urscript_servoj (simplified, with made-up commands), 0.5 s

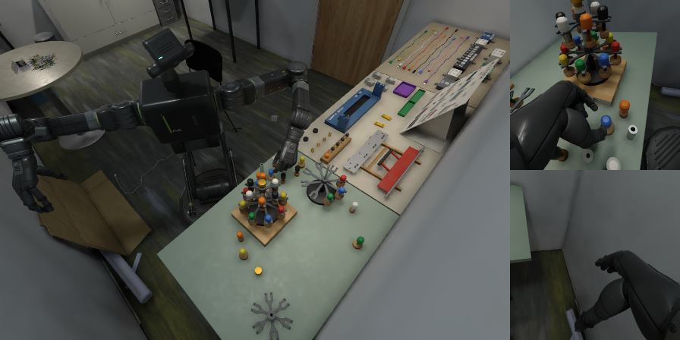R joints 116 89 -68 115 -86 90 -140, 398 -399 280, 3 20 -98, 99 -15 0, 96, tips 15 -12 123, 21 106 124, 4 106 125, -13 107 122, -28 104 102. L joints 104 112 -98 129 111 -52 3, 318 342 87, -11 -42 -90, -97 25 0, 19, tips 15 -23 124, 15 -71 125, 7 -43 74, -10 -40 66, -21 -39 59. Torso joints 199. Base. Camera 939 181 913, -60 7 -80, 20 98 -6
right: servoj([2.0226, 1.5477, -1.1848, 2.0018, -1.5064, 1.5714, -2.4472])
right: rq_move(0)
right: set_thumb([0.015, -0.012, 0.123])
right: set_index([0.021, 0.106, 0.124])
right: set_middle([0.004, 0.106, 0.125])
right: set_ring([-0.013, 0.107, 0.122])
right: set_little([-0.028, 0.104, 0.102])
left: servoj([1.8163, 1.9509, -1.7068, 2.2492, 1.9406, -0.9012, 0.0477])
left: rq_move(204)
left: set_thumb([0.015, -0.023, 0.124])
left: set_index([0.015, -0.071, 0.125])
left: set_middle([0.007, -0.043, 0.074])
left: set_ring([-0.010, -0.040, 0.066])
left: set_little([-0.021, -0.039, 0.059])
set_torso([0.199])
set_base([0.000, 0.000, 0.0000])

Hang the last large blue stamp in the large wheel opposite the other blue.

right: servoj([2.0200, 1.5490, -1.1872, 2.0029, -1.5075, 1.5679, -2.4474])
left: servoj([1.8156, 1.9374, -1.8293, 2.2801, 1.8544, -0.7958, 0.0621])
left: rq_move(235)
left: set_thumb([0.015, -0.029, 0.124])
left: set_index([0.015, -0.062, 0.125])
left: set_middle([0.007, -0.044, 0.074])
left: set_little([-0.020, -0.039, 0.059])
set_torso([0.200])
set_base([0.000, 0.000, -0.0002])
